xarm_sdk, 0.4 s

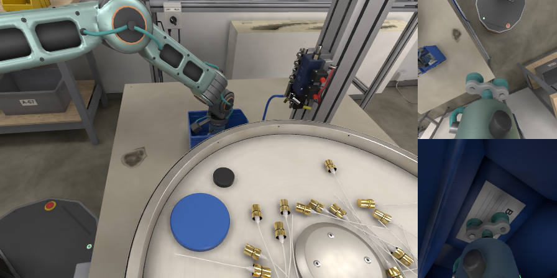R 626 -447 4, 1 1 -100, 2 100 1, 40. L 458 -36 445, 0 0 -100, 0 100 0, 40. Camera 136 -751 594, 59 40 -70, 60 -80 4
right.set_servo_cartesian([626.3, -446.9, 3.8, 179.7, 0.5, 178.6])
right.set_gripper_position(850)
left.set_servo_cartesian([457.6, -35.9, 445.3, 180.0, 0.0, -180.0])
left.set_gripper_position(850)

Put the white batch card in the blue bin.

right.set_servo_cartesian([625.7, -446.6, 42.7, 179.6, 0.5, 178.7])
left.set_servo_cartesian([457.6, -36.0, 445.3, 180.0, 0.0, -180.0])
